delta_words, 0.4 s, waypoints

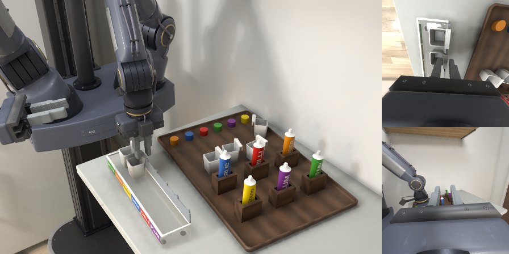R -271 465 777, 98 -15 15, 15 0 -99, 26. L -136 695 937, 0 100 1, 87 0 49, 18. Base. Camera 782, -1 55 83, 100 2 0

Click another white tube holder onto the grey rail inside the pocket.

R right 0 tipaway 0 L right 63 up 30 away 17 cw 3 B500500500
